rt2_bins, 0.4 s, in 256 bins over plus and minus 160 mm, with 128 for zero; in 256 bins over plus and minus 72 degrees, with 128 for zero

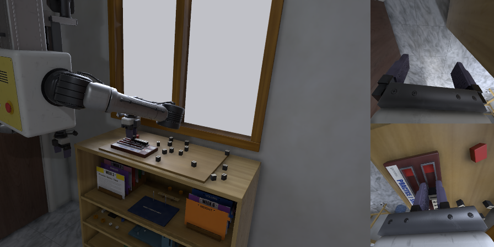R 442 -60 870, 0 0 -100, 99 13 0, 19. L 278 352 694, 0 0 -100, 0 -100 0, 94. Base. Camera -394 -975 1326, 79 54 -29, 58 -81 6

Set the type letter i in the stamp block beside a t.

0 128 128 126 128 128 128 255 128 128 128 128 128 128 0 128 128 128
